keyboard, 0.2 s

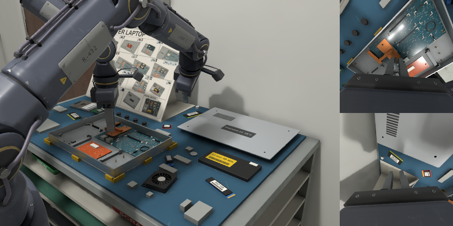R 50 340 946, -4 85 52, -37 47 -80, 18. L -177 374 807, 0 100 -1, 6 -1 -100, 12. Base. Camera 431, -1 39 92, 100 2 0

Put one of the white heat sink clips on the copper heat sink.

R> d17 r1 w28 i3 e17 j12 L> x3
